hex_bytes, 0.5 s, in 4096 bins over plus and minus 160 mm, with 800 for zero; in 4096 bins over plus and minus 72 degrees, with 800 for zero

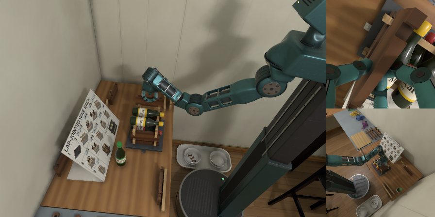R -1 792 856, 0 100 4, -4 4 -100, 6, tips 0 -21 152, 6 3 148, -5 3 150. Base. Camera 1026, 7 71 70, 100 -10 0

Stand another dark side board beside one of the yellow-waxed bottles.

8047D885D7F980D817D8E80080F7F381A7FA80D7ED7FA80D800800800
